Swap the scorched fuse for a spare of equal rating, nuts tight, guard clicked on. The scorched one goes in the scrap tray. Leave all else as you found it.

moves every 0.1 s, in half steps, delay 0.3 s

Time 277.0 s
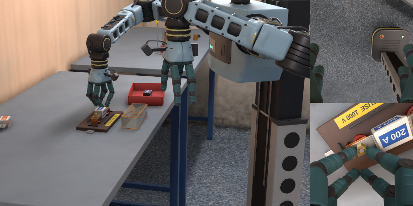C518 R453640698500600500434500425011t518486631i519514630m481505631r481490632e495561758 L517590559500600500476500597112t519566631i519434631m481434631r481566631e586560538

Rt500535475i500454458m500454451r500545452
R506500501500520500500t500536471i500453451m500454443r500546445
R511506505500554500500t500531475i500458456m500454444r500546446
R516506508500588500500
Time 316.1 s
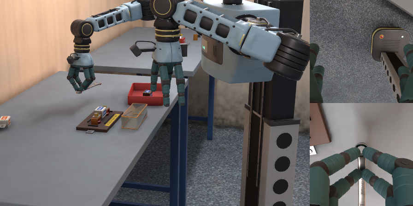C518 R433632725496600492407500537002t518491629i519509630m481506630r481494630e498562769 L510590558500600500476500597112t519566631i519434631m481434631r481566631e579561536

R523522659503474499500
R521522645503472499500
R519524626503472499500
R517524609503472499500
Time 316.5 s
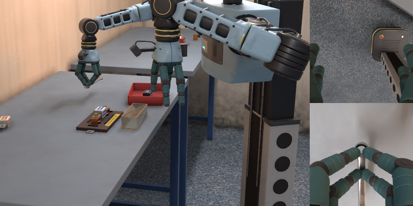C518 R437635752498600491403500522002t518491629i519509630m481506630r481494630e509564778 L510590558500600500476500597112t519566631i519434631m481434631r481566631e579561536

R515526590502474501500
R511526575502474501500
R510528559502474501500
R509528545502474501500
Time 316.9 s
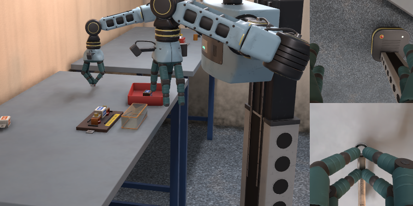C518 R439639773499600491400500507002t518491629i519509630m481506630r481494630e514566781 L510590558500600500476500597112t519566631i519434631m481434631r481566631e579561536

R505530530502476501500e485500495
R504530518502480501500
R503528508
R503524504
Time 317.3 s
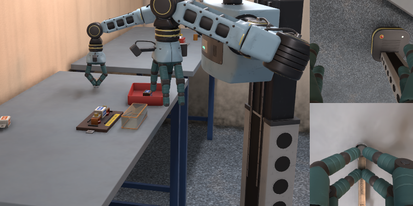C518 R441644782500600491400499492002t518491629i519509630m481506630r481494630e514567780 L510590558500600500476500597112t519566631i519434631m481434631r481566631e579561536

R503516499500498500500
R503508499
hold
hold
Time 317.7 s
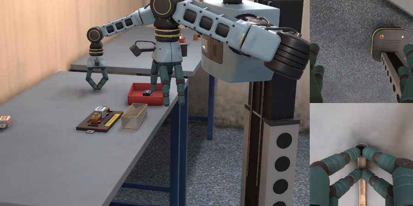C518 R441649784501600492401499485002t518491629i519509630m481506630r481494630e512567779 L510590558500600500476500597112t519566631i519434631m481434631r481566631e579561536

hold
R502500501500500500500
hold
hold
hold
R502498501
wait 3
R503500499t500524485i500465473m500465472r500536471
R504502497t500510494i500479487m500481486r500520486
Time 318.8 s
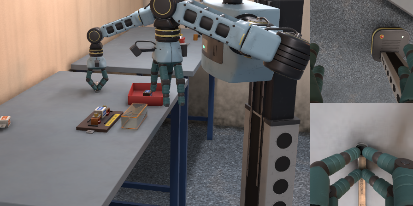C518 R441649784501600492401500485002t518491629i519509630m481506630r481494630e512567779 L510590558500600500476500597112t519566631i519434631m481434631r481566631e579561536

R504502497498500499500t500484502i500511501m500514501r500486501
Rt500466502i500533502m500537502r500463502
Rt500462502i500539502m500540502r500460502
R503496499t500475500i500532500m500529501r500470501
R504474497500502500500t500492499i500514499m500513499r500486499
R508450488502504501500i500503499m500504499r500496499
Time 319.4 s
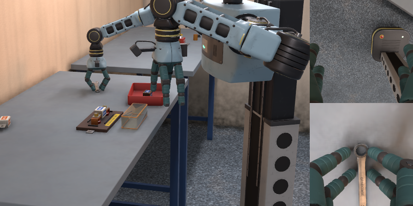C518 R441649784501600492401500485038t518470632i519524632m481525632r481476632e512567779 L510590558500600500476500597112t519566631i519434631m481434631r481566631e579561536

R519434458502508501500i500499500m500501500
R533430425503510499500t500501500
R547436394503512499500
R557446374503512499500
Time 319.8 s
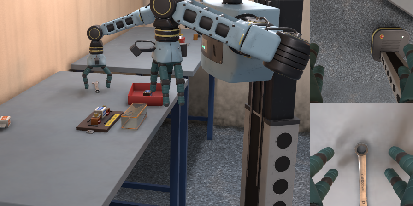C518 R441645783501600492401500486074t518455631i519545631m481544631r481456631e513567780 L510590558500600500476500597112t519566631i519434631m481434631r481566631e579561536

R561456361502512501500
R564466355502512501500
R566474352501514498500
R566480352501514498500
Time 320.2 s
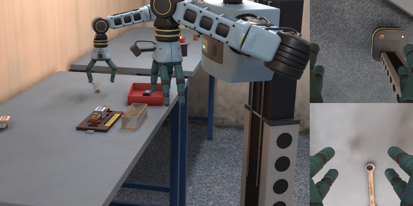C518 R448635766500600494400500493073t518456631i519544631m481544631r481456631e521565784 L510590558500600500476500597112t519566631i519434631m481434631r481566631e579561536

R569484351501514498500
R569488351501512498500
R569492351501512498500
R567494350501512498500e430490469 Le500502500
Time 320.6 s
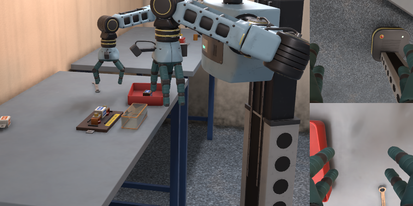C518 R458631743499600496400499500073t518456631i519544631m481544631r481456631e524565785 L510590558500600500476500597112t519566631i519434631m481434631r481566631e579561536

R567496350501512498500e416486458
R568498353501514498500
R565502358501514498500
R562506368501514498500
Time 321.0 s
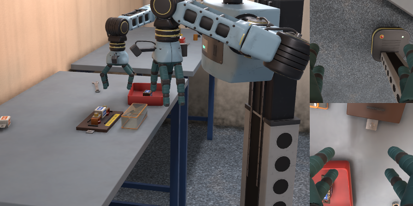C518 R469629719499600498400499507073t518456631i519544631m481544631r481456631e517565782 L510590558500600500476500597112t519566631i519434631m481434631r481566631e579561536

R555508382501512498500
R550512397499512497500e423496418
R540518417498512499500
R531522439498512499500
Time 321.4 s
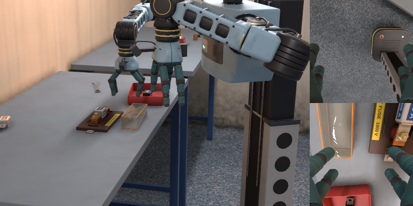C518 R478630697499600500401499515073t518456631i519544631m481544631r481456631e501563772 L510590557500600500476500597112t519566631i519434631m481434631r481566631e579561536

R521518463
hold
hold
R502500501500500500500
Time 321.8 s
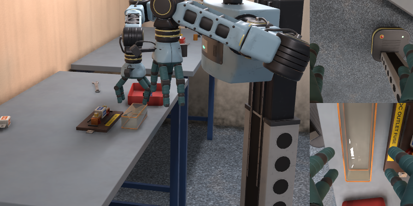C518 R484633684500600500402500521073t518456631i519544631m481544631r481456631e490563760 L510590557500600500476500597112t519566631i519434631m481434631r481566631e579561536

hold
hold
R502520501
R502540501
R502554501
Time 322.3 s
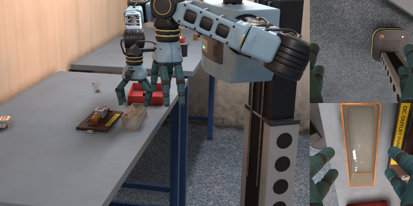C518 R485633682500600500403500522073t518456631i519544631m481544631r481456631e488563757 L510590557500600500476500597112t519566631i519434631m481434631r481566631e579561536

R501554503
R501548503500500500500
R501540503
R504526502
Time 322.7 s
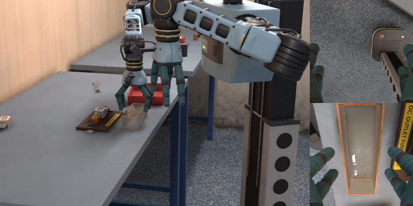C518 R485639682500600500403500522073t518456631i519544631m481544631r481456631e488565757 L510590557500600500476500597112t519566631i519434631m481434631r481566631e579561536

hold
hold
hold
hold
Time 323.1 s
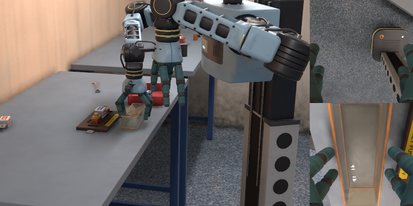C518 R485646682500600500403500522073t518456631i519544631m481544631r481456631e487568755 L510590557500600500476500597112t519566631i519434631m481434631r481566631e579561536

Rt500512500i500488500m500489500r500512500
hold
Rt500512500i500488500m500489500r500512500
Rt500505499i500492499m500493499r500508499
Rt500521494i500467490m500468490r500532490
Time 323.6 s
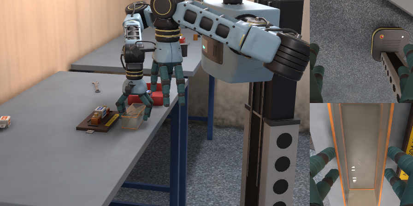C518 R485646682500600500403500522062t518462631i519540631m481540631r481460631e487569755 L510590557500600500476500597112t519566631i519434631m481434631r481566631e579561536

Rt500537485i500447472m500447473r500552473
Rt500542480i500441461m500441462r500557462
Rt500538483i500443465m500444466r500554467
R500486500t500535485i500447470m500447470r500550471
R499464502t501533487i500449474m500450474r500548475
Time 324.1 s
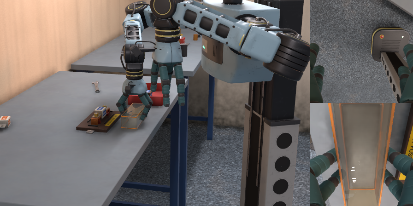C518 R485646682500600500403500522049t518468630i519534631m481534631r481468631e487569755 L510590557500600500476500597112t519566631i519434631m481434631r481566631e579561536

R485438504t501531488i500451476m500451476r500546477e504470506
R460418504t500530490i500452478m500453478r500544479e504460509 Le500498500
R428418506t500529490i500453479m500454479r500544480e503460504
R402432507i500454479r500543480
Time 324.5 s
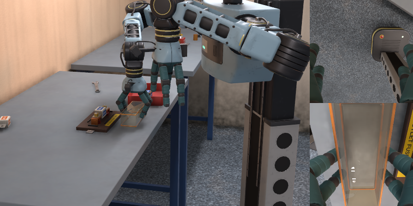C518 R485643682500600500403500523049t519469630i519534631m481534631r481469631e487568756 L510590557500600500476500597112t519566631i519434631m481434631r481566631e579561536

R393454509m500454480r500543481
R395472508t500528491m500455480r500542481
R406488509
R420502507
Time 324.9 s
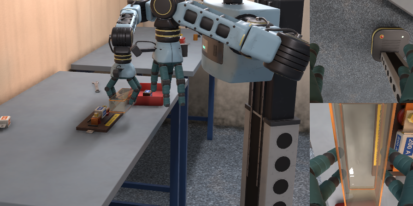C518 R473631683500600500403500522049t519469630i519534631m481534631r481469631e488562757 L510590557500600500476500597112t519566631i519434631m481434631r481566631e579561536

R441518506
R465532503
R485540504
R496540503
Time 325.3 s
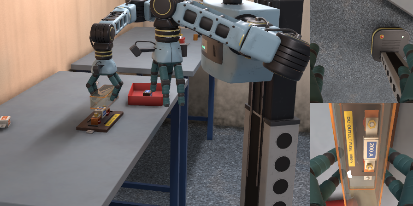C518 R458629684501600500403501523049t519469630i519534631m481534631r481469631e486562754 L510590557500600500476500597112t519566631i519434631m481434631r481566631e579561536

R501536503e496510494
R502532501e496506494
R502524501
hold
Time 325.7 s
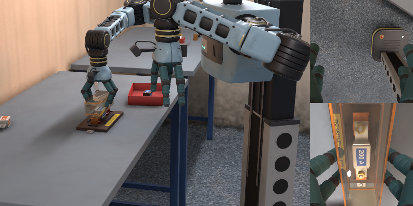C518 R454635684501600500403500522049t519469630i519534631m481534631r481469631e485564752 L510590557500600500476500597112t519566631i519434631m481434631r481566631e579561536

hold
hold
hold
hold
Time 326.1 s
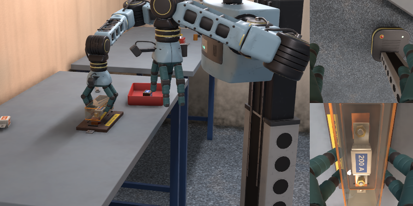C518 R454639684500600500403500522049t519469630i519534631m481534631r481469631e485565752 L510590557500600500476500597112t519566631i519434631m481434631r481566631e579561536

R503502504499500502500
R504506504
R504510504
R505512503
R504512502
R504512502
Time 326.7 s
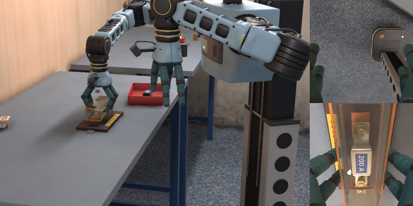C518 R455640684500600500403500522049t519469630i519534631m481534631r481469631e485565752 L510590557500600500476500597112t519566631i519434631m481434631r481566631e579561536

R502512501
R502512501
R502512501
R502514501
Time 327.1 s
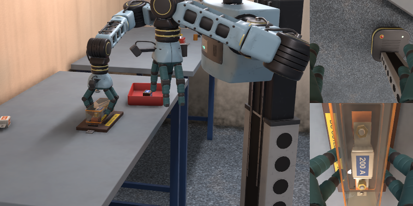C518 R455642684500600500403500522049t519469630i519534631m481534631r481469631e485566752 L510590557500600500476500597112t519566631i519434631m481434631r481566631e579561536

R501518503
R501522503
R501526503i500455480m500456481
R501530503
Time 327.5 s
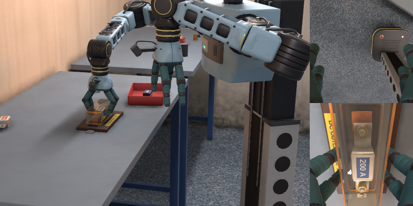C518 R455643684499600500403499522049t519469630i519534631m481534631r481469630e485567752 L511590557500600500476500597112t519566631i519434631m481434631r481566631e579561536

hold
R499500502
hold
R499502502
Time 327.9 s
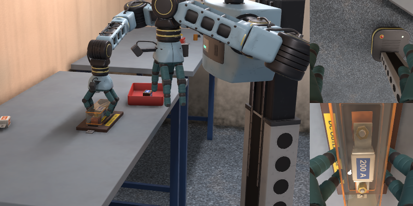C518 R455643684499600500403499523049t519469630i519534631m481534631r481469630e485567752 L511590557500600500476500597112t519566631i519434631m481434631r481566631e579561536

hold
hold
hold
R501500503
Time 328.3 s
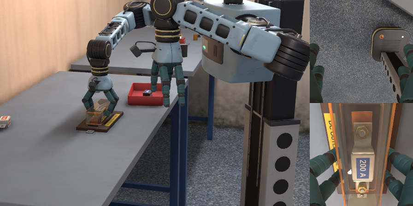C518 R455643684500600500403500522049t519469630i519534631m481534631r481468630e485567752 L510590557500600500476500597112t519566631i519434631m481434631r481566631e579561536

R501498503
R501496503
R501494503
R501494503498498499500
hold
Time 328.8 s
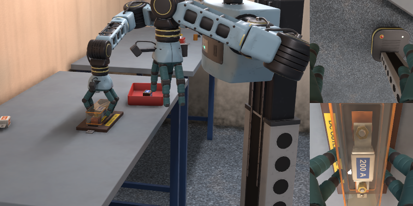C518 R455643684499600500403499522049t519469630i519534631m481534631r481469630e485567752 L510590557500600500476500597112t519566631i519434631m481434631r481566631e579561536

hold
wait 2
R502496501t500515497i500475494m500476494r500524494
R502498501t500501500i500501500m500499500r500499500
R502498501501500498500t500498500i500502500m500502500r500498500
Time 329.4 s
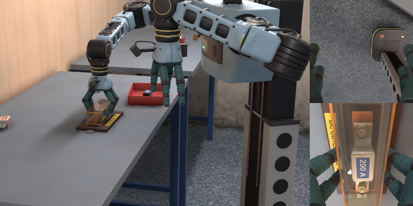C518 R455643684500600500402500522050t519468630i519534631m481534631r481468631e485567752 L510590557500600500476500597112t519566631i519434631m481434631r481566631e579561536

Rt500496500i500504500m500504500r500496500
Rt500490500i500509500m500510500r500490500
R501496503t500484500i500515500m500516500r500485500
R501478503t500488500i500510500m500510500r500488500
R503452504i500505500r500493500
R505418503t500499501r500498500
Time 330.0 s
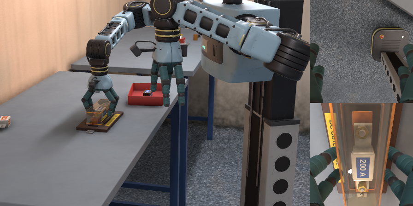C518 R455643684501600500402500522064t519461630i519541631m481541631r481461631e485567752 L510590557500600500476500597112t519566631i519434631m481434631r481566631e579561536

R513394505
R526388511e515458523
R538394517e520460528
R548416520e521468529
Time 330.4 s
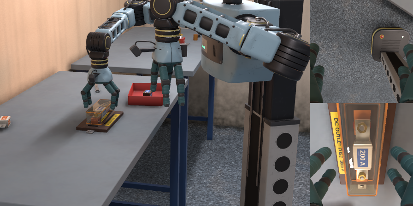C518 R455634685500600500402500522081t519451631i519548631m481548631r481452631e486565753 L510590557500600500476500597112t519566631i519434631m481434631r481566631e579561536

R548438520e521478529
R535464515
R521482508
hold
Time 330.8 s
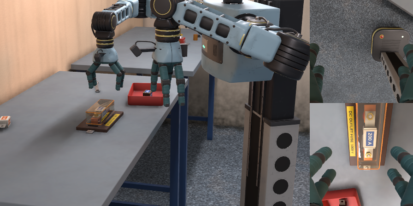C518 R461618687500600500402500522080t519452631i519548631m481548631r481452631e489559757 L510590557500600500476500597112t519566631i519434631m481434631r481566631e579561536

hold
hold
hold
hold
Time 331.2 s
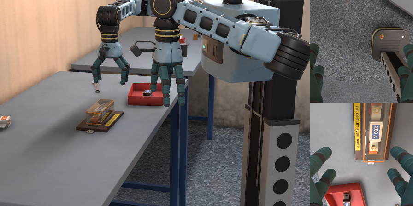C518 R464615688500600500402500522080t519452631i519548631m481548631r481452631e491557760 L510590557500600500476500597112t519566631i519434631m481434631r481566631e579561536

hold
hold
hold
hold
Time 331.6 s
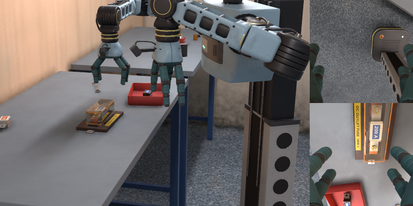C518 R464615688501600500402500522080t519452631i519548631m481548631r481452631e490557760 L510590557500600500476500597112t519566631i519434631m481434631r481566631e579561536

hold
hold
hold
hold
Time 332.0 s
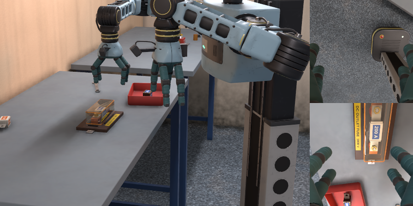C518 R464615688501600500402500522080t519452631i519548631m481548631r481452631e490557760 L510590557500600500476500597112t519566631i519434631m481434631r481566631e579561536

done
